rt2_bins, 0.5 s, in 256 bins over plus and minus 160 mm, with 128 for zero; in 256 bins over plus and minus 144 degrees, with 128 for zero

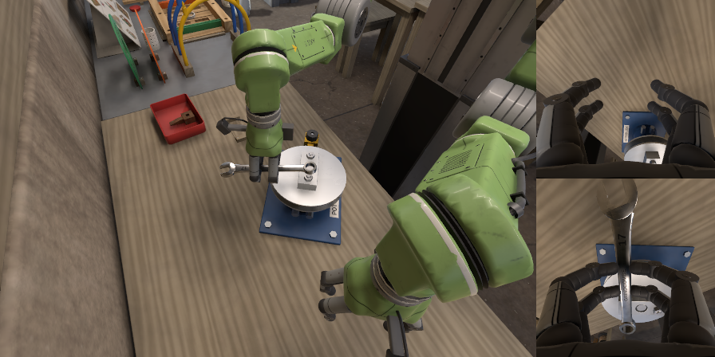R 456 2 950, -3 2 -100, -58 -81 0, 12, tips 18 -15 129, 18 12 129, -18 13 130, -18 -14 130. L 473 317 975, 0 0 -100, 78 -62 0, 69, tips 18 42 146, 18 -43 147, -18 -43 146, -18 43 146. Base. Camera 635 324 1416, -29 -52 -80, -87 49 0

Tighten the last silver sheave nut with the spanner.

0 107 103 124 129 129 125 255 128 127 129 129 129 130 129 128 129 129 127 129 128 128 128 128 128 128 114 128 128 128 128 128 128 128 128 128 128 128 128 128 128 128
